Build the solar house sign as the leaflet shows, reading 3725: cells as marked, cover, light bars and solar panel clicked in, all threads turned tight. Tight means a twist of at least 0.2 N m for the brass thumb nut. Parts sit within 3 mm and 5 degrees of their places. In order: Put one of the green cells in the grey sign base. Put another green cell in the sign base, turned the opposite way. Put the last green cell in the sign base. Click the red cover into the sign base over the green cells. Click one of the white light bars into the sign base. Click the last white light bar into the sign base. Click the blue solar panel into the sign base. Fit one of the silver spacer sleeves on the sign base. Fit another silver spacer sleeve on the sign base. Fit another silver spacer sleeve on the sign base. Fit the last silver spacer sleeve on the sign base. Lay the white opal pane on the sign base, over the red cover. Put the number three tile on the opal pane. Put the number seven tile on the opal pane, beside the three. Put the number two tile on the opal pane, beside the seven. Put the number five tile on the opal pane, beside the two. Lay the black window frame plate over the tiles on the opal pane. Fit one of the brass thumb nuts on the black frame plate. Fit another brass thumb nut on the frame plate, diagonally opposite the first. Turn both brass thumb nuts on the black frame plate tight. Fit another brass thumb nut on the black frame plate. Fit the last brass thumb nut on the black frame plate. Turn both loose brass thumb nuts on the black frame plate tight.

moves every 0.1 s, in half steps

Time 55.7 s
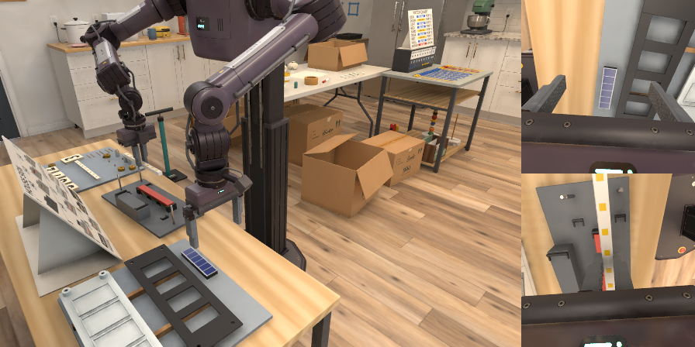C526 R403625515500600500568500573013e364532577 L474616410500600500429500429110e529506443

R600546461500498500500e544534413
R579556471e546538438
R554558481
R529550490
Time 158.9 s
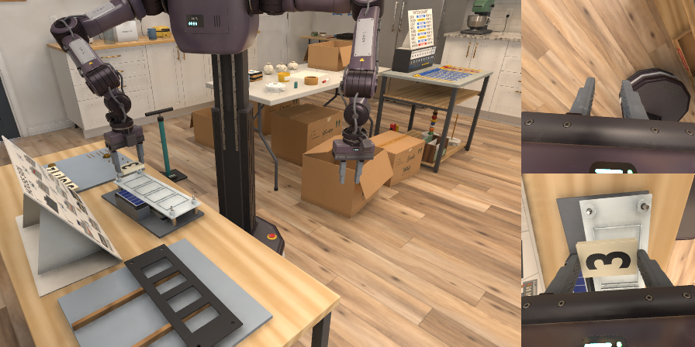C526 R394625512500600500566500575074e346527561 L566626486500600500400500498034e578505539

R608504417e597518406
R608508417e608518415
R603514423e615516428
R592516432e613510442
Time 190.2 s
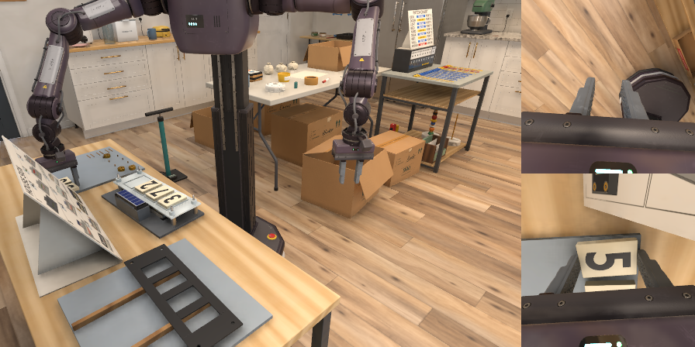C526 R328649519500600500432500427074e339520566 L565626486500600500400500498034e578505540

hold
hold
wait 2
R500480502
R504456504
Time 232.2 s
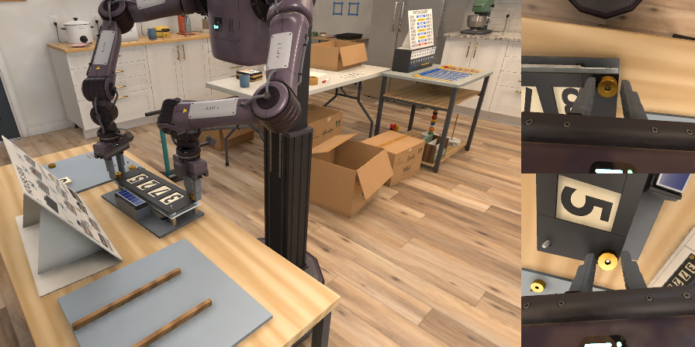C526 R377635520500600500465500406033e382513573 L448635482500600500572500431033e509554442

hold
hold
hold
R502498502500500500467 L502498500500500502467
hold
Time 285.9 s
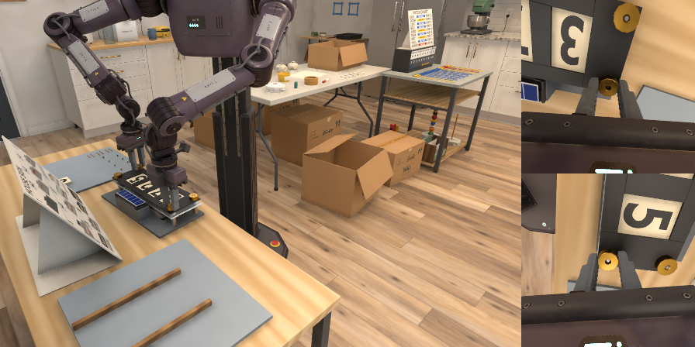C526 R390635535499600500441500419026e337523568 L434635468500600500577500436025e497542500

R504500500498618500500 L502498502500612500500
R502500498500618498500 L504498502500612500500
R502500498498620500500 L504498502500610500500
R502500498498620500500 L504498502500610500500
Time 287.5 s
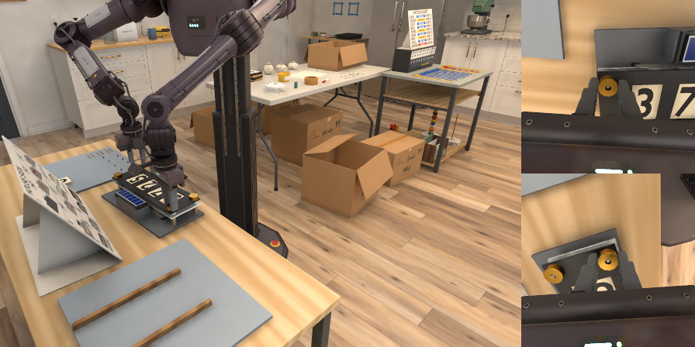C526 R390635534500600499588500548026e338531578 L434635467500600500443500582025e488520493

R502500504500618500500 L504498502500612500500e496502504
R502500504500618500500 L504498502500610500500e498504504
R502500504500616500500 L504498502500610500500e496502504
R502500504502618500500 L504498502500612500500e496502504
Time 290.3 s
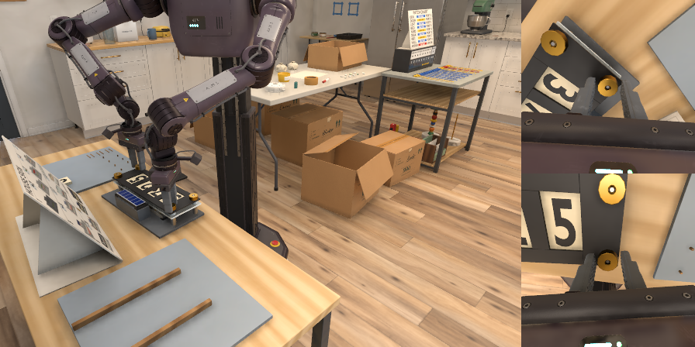C526 R390636534500600500412500547033e337527573 L434635467500600500502500400033e497542501

R502498500500394500500 L504498502500384500500
R504498502500394500500 L502498502500384500500
R502498502500394502500 L502498502500384500500
R502500502500396502500e500490482 L502498502500384500500
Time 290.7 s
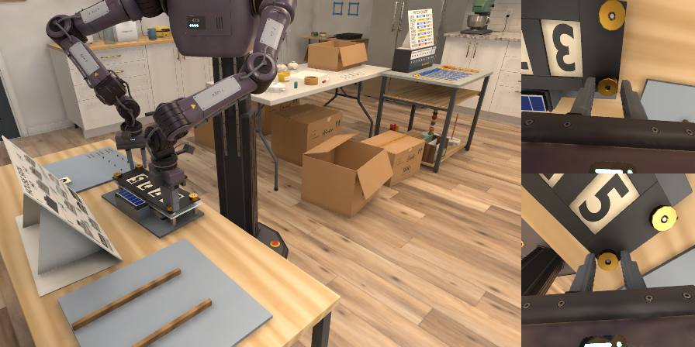C526 R390636535500600500405500469033e337525570 L434635467500600500579500439033e498548505

R502500500500396500500 L502498502500384500500
R500498500500394500500 L502498502500386500500
R502498502500394500500 L502498502500386500500
R504498502500394500500 L502498502500384502500e498520522
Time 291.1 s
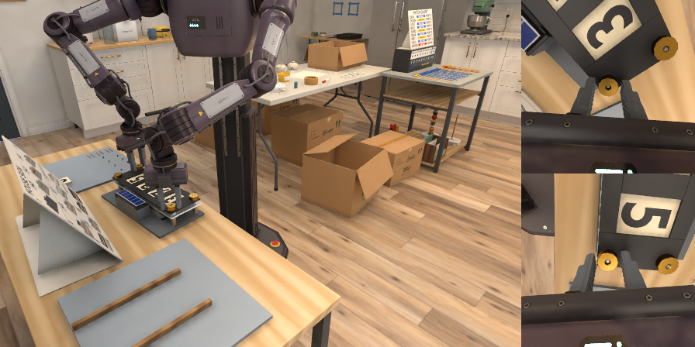C526 R390636535500600500456500410033e337523568 L434635468500600500598500522033e498553510

R502498502500418500500 L504498502500410500500
R502498502500462500500 L504498500498458500500
L502500502498490500500
R502500500500500500500
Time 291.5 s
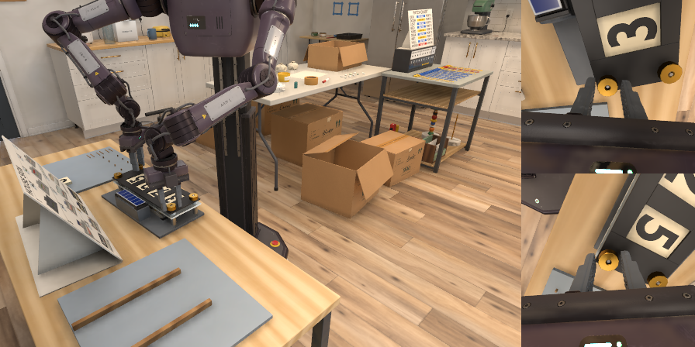C526 R390636535500600500482500402033e337522567 L434635468500600500586500550033e498555513

hold
hold
R502498502500500500467 L504498502500500500467
hold
L502498502
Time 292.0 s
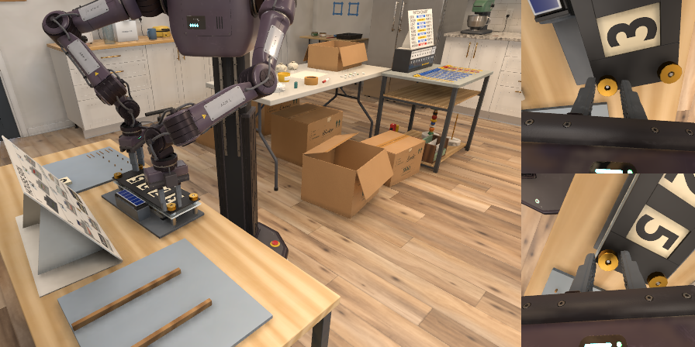C526 R390636535500600500482500402033e337522567 L434635468500600500586500550026e498555513

hold
hold
hold
R502498502500526502500 L502498502500528500500
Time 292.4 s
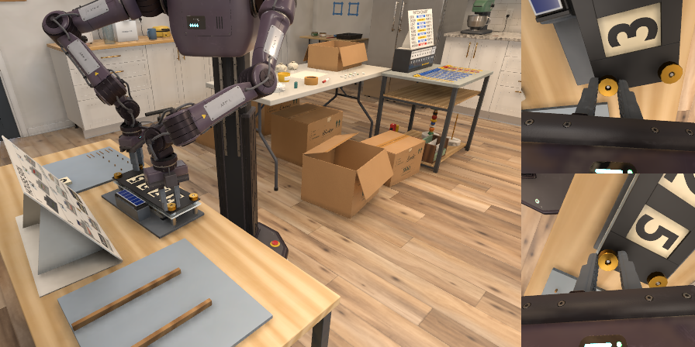C526 R390636535500600500480500402026e337522567 L434635467500600500588500548025e498555513

R502498502500574502500 L502498502500576500500
R502498502500606500500 L502498502500606502500
R502498502500614500500e499506508 L502498502500616500500
R502498500500616500500 L504498502500618500500
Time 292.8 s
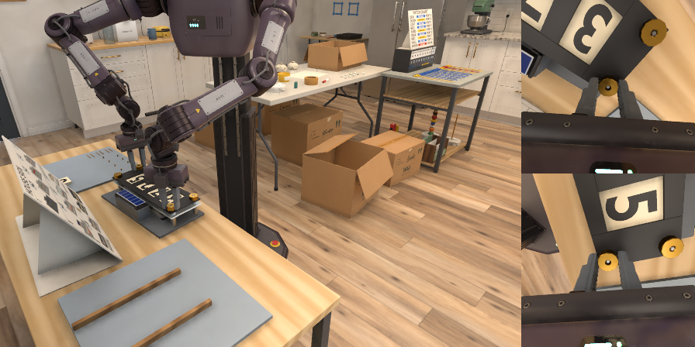C526 R390636535500600500417500444026e337524568 L434635467500600500596500471025e498551508

R502498500500618500500 L504498502500618500500
R502498500498618500500 L504498502500616500500
R502498502498616500500 L504498502500616500500
R502498502500616500500 L504498502500618500500
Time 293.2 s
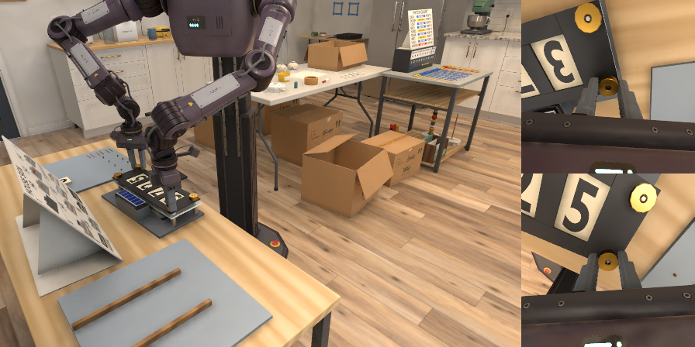C526 R390636535500600500405500530026e337526572 L434635468500600500537500407025e498546503

R502498502500616500500e502506504 L504498502500618500500
R502498502500618500500 L504498502500618500500
R502498502500618500500 L504498502500618500500
R500498502500616500500 L504498502500616500500
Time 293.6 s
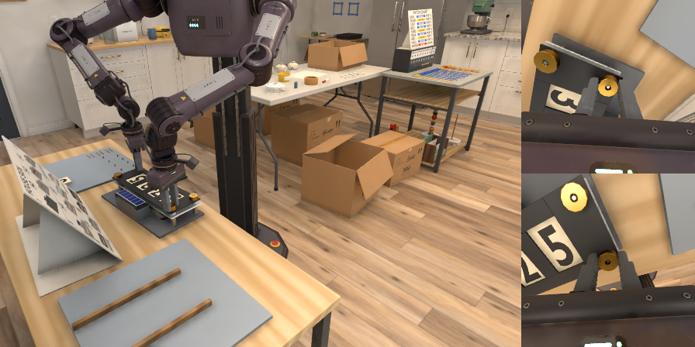C526 R390636535500600500463500593026e338528574 L434635468500600500450500413025e497541500

R500498502500616500500 L504498502500616500500
R500498502500616500500 L504498502500616500500
R500498502500616500500e502506504 L504498502500618500500
R500498502500616500500 L504498502500618500500e485472489
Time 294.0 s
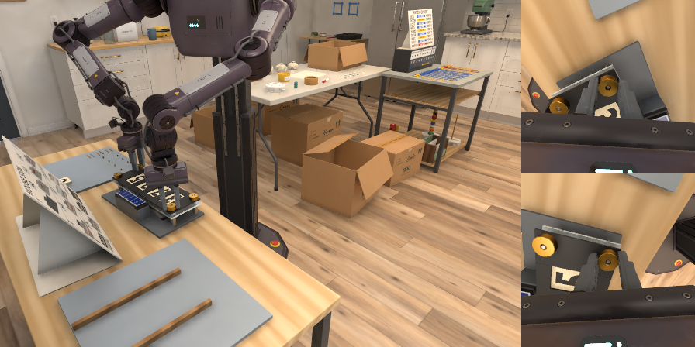C526 R390636534500600500548500587026e338530576 L434635468500600501401500484025e495536497

R500498502500618500500 L504498502498618500500
R500498502500618500500 L502498502498618500500
R502498502500616500500 L502498502500616500500
R502498502500616500500 L502498502500616500500
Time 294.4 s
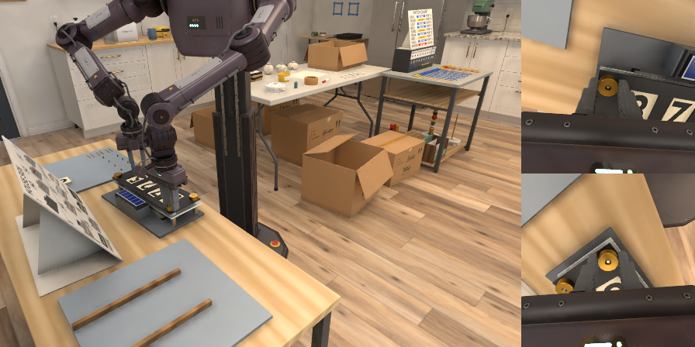C526 R390636534500600500599500517026e339532578 L434635468500600500426500567025e493530495

R502498502500616500500 L502498502500618502500
R502498502500616500500e503508506 L502498502500618502500
R502498502500616500500 L502498502500618500500
R502498502500590500510 L502498502500590500510
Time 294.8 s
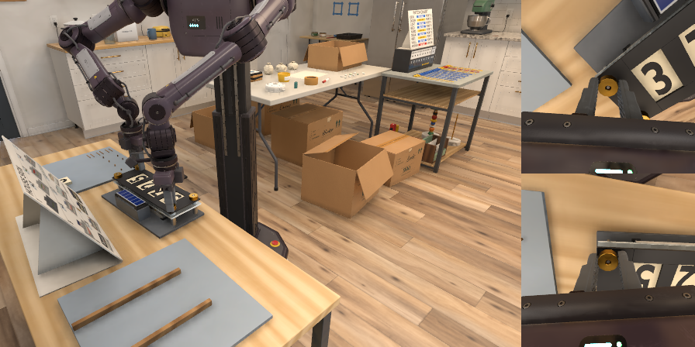C526 R390636534500600500577500437026e340534581 L434635467500600500504500600025e491524493

R502498502500544500507 L502498502500542500508
hold
hold
L502498502500500500500
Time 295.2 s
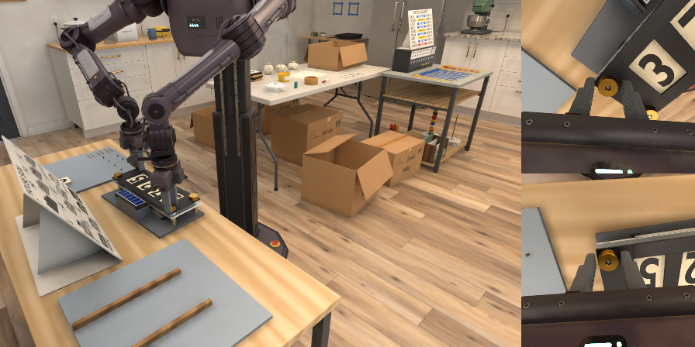C526 R390636535500600500570500429033e340534581 L434635468500600500514500599033e490523493

hold
R502498500500474500500 L504498502500474500500
R502498500500426500500 L504498502500426500500
R502500502500394500500 L504498502500394500500
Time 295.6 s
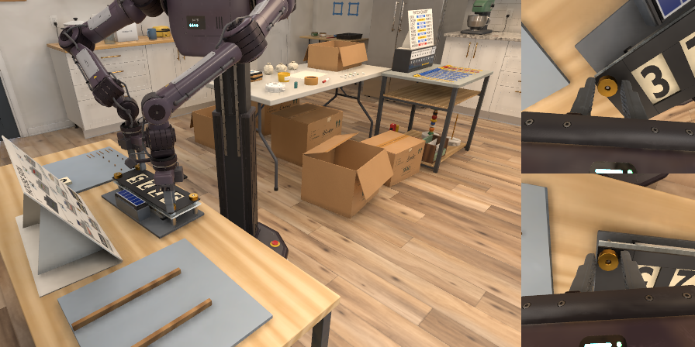C526 R390636535500600500591500459033e340534581 L434635468500600500478500598033e491525494

R502498502500386500500e495488484 L504500502500384500500
R502498502500384500500 L502498502500384500500
R502498500498384500500 L502498502500384500500
R502500502498384500500 L504498500498384500500
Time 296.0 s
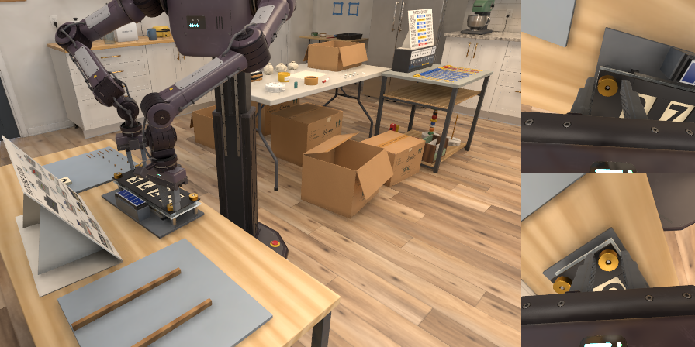C526 R390636534500600500590500544033e339531578 L434635468500600501410500544033e493531495

R502498502500384502500 L504498502498384500500
R502498502500382502500 L502498502500384500500
R504498500500384500500e498490482 L502500502500386500500
R502498500500384500500 L504500502500384500500
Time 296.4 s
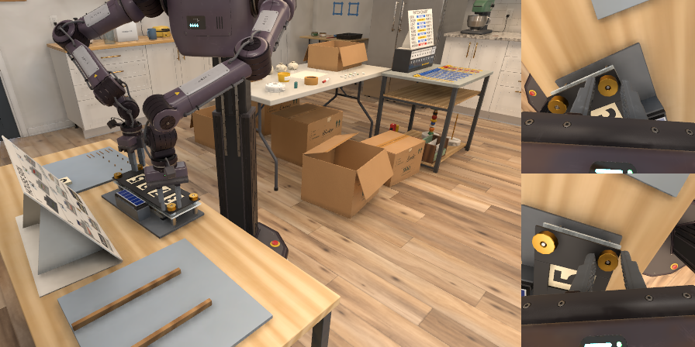C526 R390636534500600500523500597033e338530576 L434635468500600500409500459033e495536497

R502498500500384500500 L504498502500384500500
R502500502500384502500 L504498502500384500500
R502500502500384502500 L502498502500384500500
R502498502500384500500 L502498502500384500500
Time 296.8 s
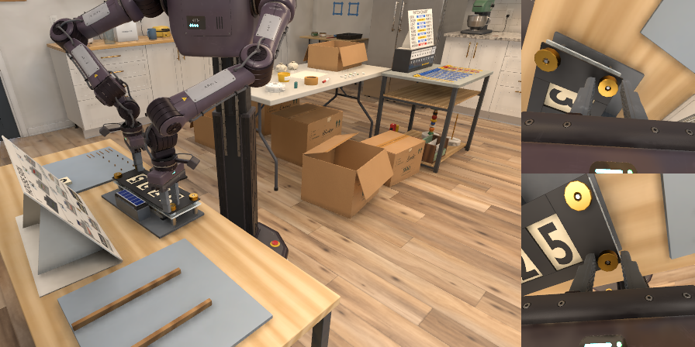C526 R390636535500600500439500579033e338528574 L434635467500600500475500403033e497541500

R502498502500382500500e497486484 L502498502500384500500e497514512
R502498502500384500500 L502498502500386500500
R502498500500384500500 L502498502500384500500
R502498502500384500500 L504500502500384500500
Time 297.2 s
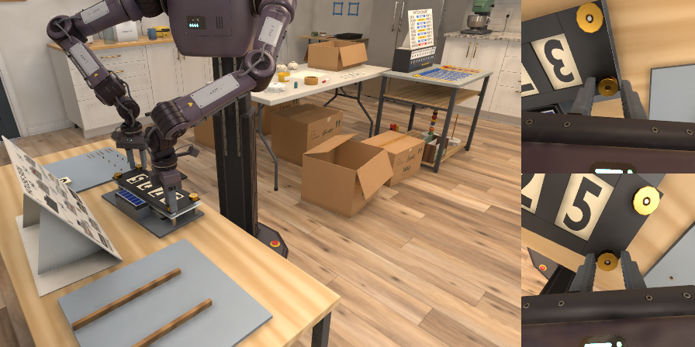C526 R390636535500600500400500503033e337526571 L434635468500600500559500419033e497546503

R502498502500384500500 L502498502500384500500
R502498500500384500500 L502498502500384500500
R502500500500384500500e500488482 L502498502500384500500
R502498502500384500500 L502498502498384500500
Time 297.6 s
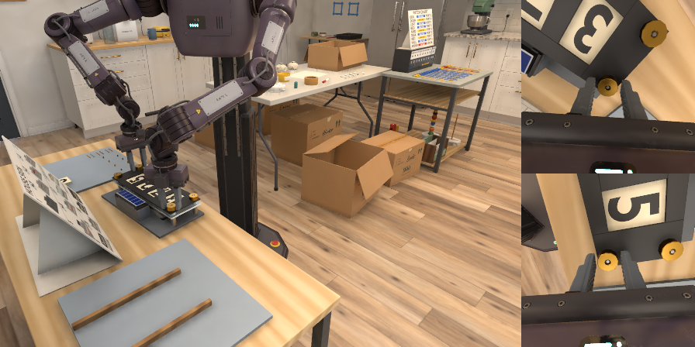C526 R390636534500600500435500424033e337524568 L434635467500600500600500495033e498551508

R502498502500384500500 L502498502498384500500
R504498502500384500500 L504498502500386500500e498522524
R502498500500384500500 L502498502500386502500e497528534
R502500500500410500500 L502500502498410500500e497530540
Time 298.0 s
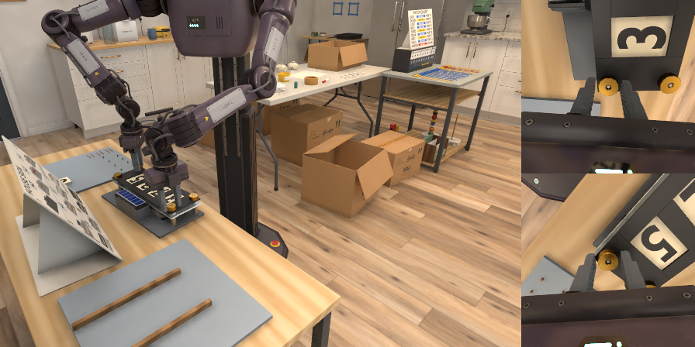C526 R390636534500600500515500401033e337521565 L434635468500600500569500572033e498557515

R502500502500458500500 L504500502500458500500
R502498502500490500500
L502498500498500500500
hold
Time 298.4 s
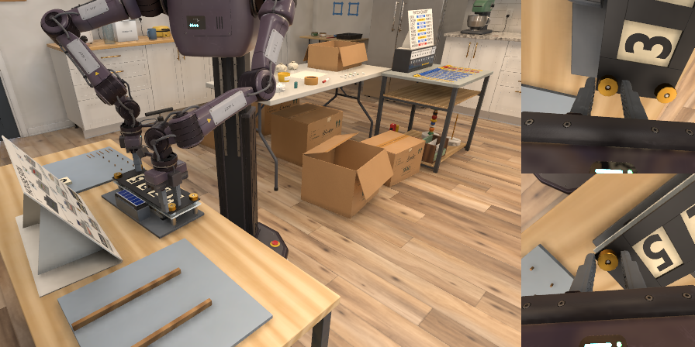C526 R390636534500600500525500403033e337521565 L434635468500600500561500579033e498559518

hold
R502498502500500502467 L502498502500500500467
hold
hold
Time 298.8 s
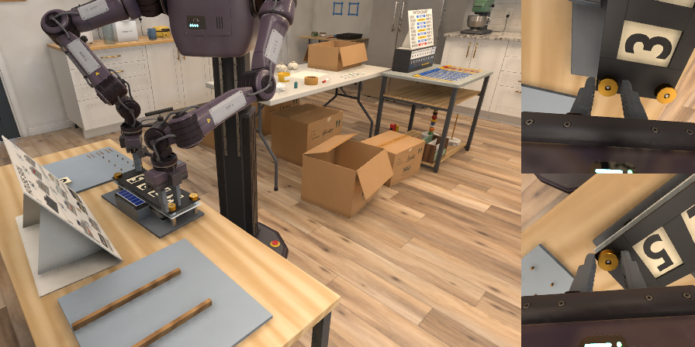C526 R390636535500600500525500403027e337521564 L434635468501600500561500579033e497559518

hold
hold
hold
R502500502500528500500 L502498502500528502500
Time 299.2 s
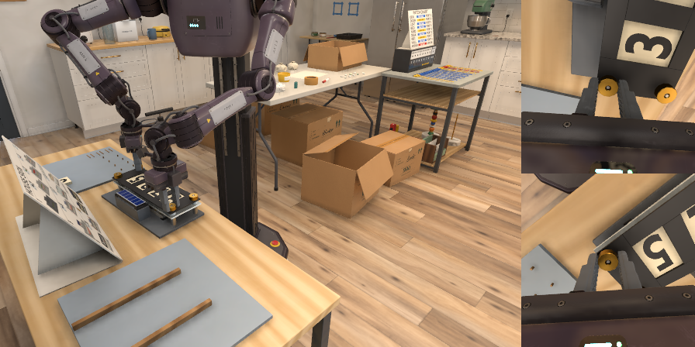C526 R390636535500600500523500403026e337521564 L434635468500600500564500577025e497559518

R502500502500574500500 L502498502500576502500
R502500502500606500500 L502498502500606500500
R502500502500616500500e499508510 L502498502500616500500
R502500502498618500500 L502498502500618500500
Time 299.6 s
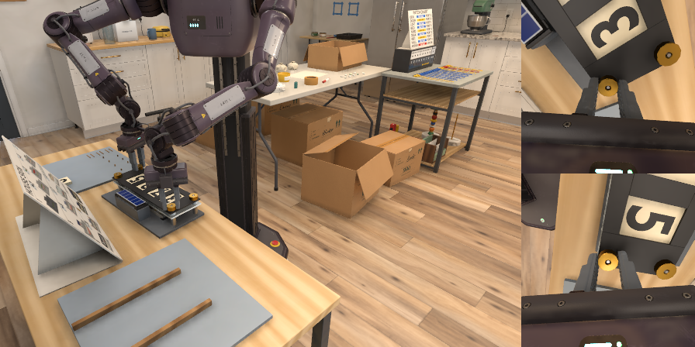C526 R390636535500600500447500415026e337523567 L434635467500600500600500508025e498554512

R502500502498618500500 L502498502500616500500
R502500502498618500500 L504498502500616500500
R502500502500618500500 L504498502500618500500
R502500502500618500500e501508506 L504498502500618500500
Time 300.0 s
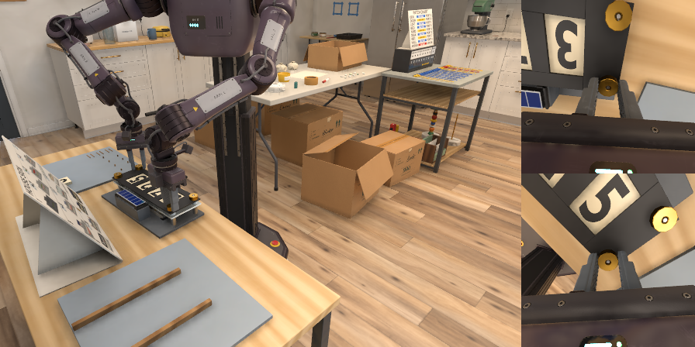C526 R390636535500600500401500489026e337525570 L434635468500600500569500427025e498549506

R502500502500618500500 L504498502500616500500
R502500502500616500500 L504498502500616500500
R502500502500618500500 L504498502500618500500
R502500502500618500500 L504498502500618500500
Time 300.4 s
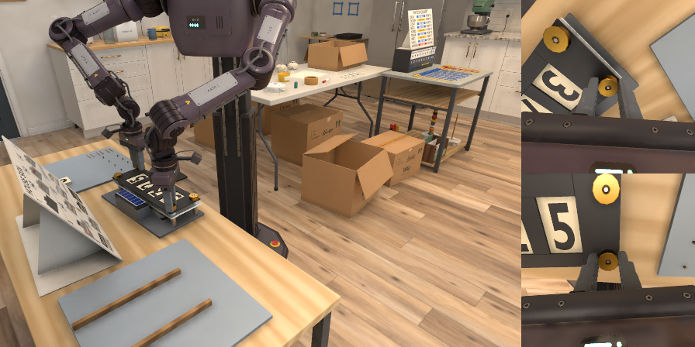C526 R390636535500600500429500571026e338527573 L434635468500600500486500401025e497544502

R502500502500618500500 L504498502500618500500
R502500502500618500500e501508506 L504498502500616500500
R502500502500616500500 L504498502500616500500
R502500502500616500500 L504498502500618500500
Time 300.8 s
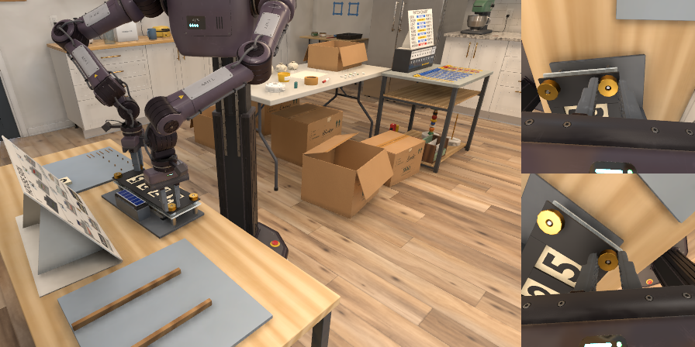C526 R390636535500600500511500599026e338529575 L434635468500600500414500448025e496539499

R502500502500618500500 L504498502500618500500
R502500502500618500500 L504498502500616500500
R502500502500618500500e501506506 L502498502500616500500
R502500502500618500500 L502498502500618502500
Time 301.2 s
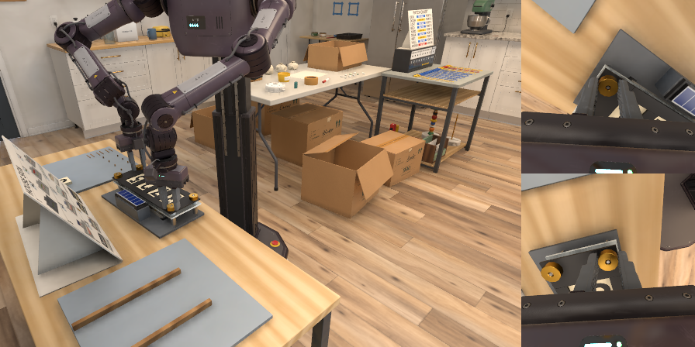C526 R390636535500600500585500553026e339531577 L434635468500600501406500534025e494534497

R502500502500616500500 L502498502500618502500
R502500502500618500500 L502498502498618502500e485472489
R502500502500618500500 L502498502498618502500
R502500502500590500510 L502498502500590500510
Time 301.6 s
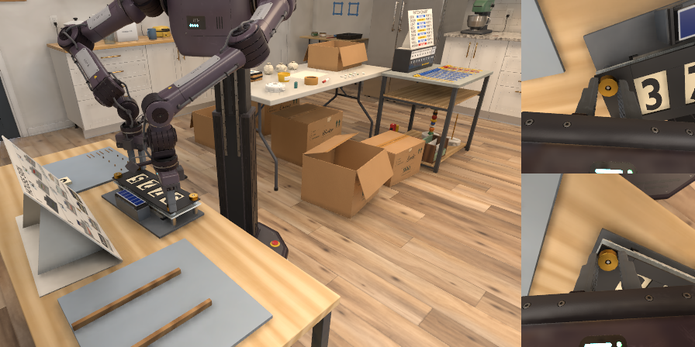C526 R390636535500600500595500470026e339533580 L434636468500600500466500594025e493528494

R502500502500544500507 L502498502500542500508
hold
hold
R502498500
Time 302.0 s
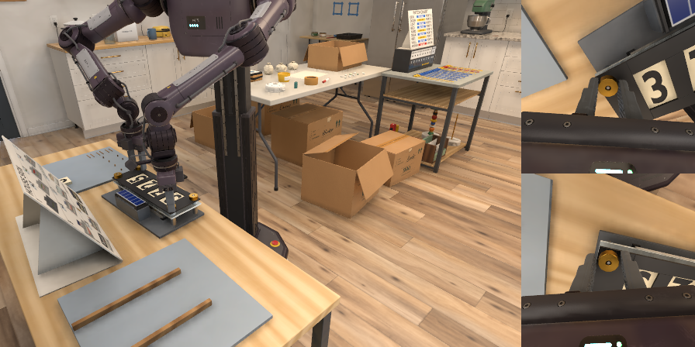C526 R390636535500600500592500460033e340534581 L434636468500600500476500597025e492527494

hold
hold
hold
R502498500500474500500 L502498502500474500500
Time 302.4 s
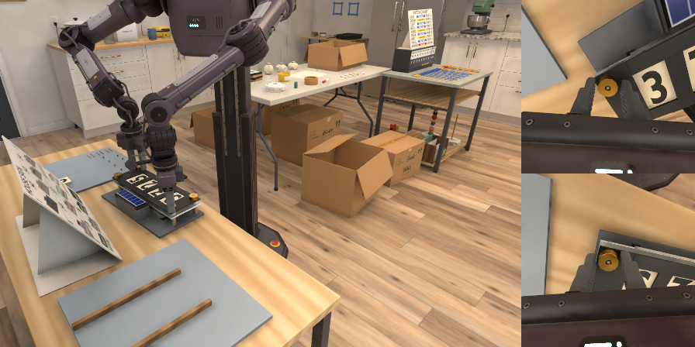C526 R390636535500600500593500462033e340534581 L434635468500600500473500596033e492527494

R502498500500428500500e497492488 L504498502500428500500
R502498502500396500500 L504498500500396500500
R502498500498386502500 L504498500500386500500
R504500502498384500500 L504498502500386500500
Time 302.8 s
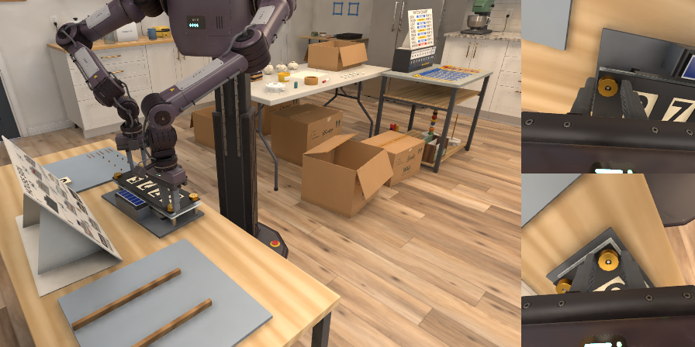C526 R390636534500600500593500537033e339532579 L434635467500600500414500551033e494531495

R502500502500386500500 L504498502500386500500
R500498500500386502500e498490482 L502500504500386500500
R502498500500386502500 L504500502500386500500
R504498500500386500500 L504498502500386500500
